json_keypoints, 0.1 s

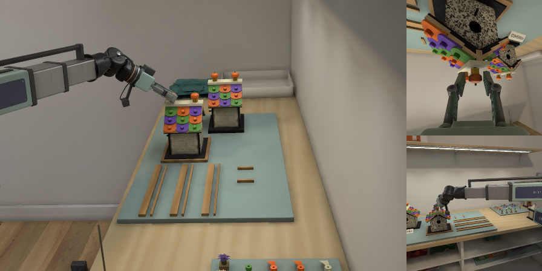R 714 -475 218, 33 -73 -60, 92 40 1, 38. Base. Camera -976 -720 730, 93 8 -36, 6 -100 -5
{"arm": {"points": [674.4, -387.3, 289.9, 687.2, -486.7, 217.7, 740.4, -463.4, 218.5]}, "base": [0.0, 0.0, 0.000]}

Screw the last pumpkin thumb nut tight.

{"arm": {"points": [685.7, -409.0, 315.6, 689.3, -486.4, 219.5, 742.3, -462.5, 219.8]}}
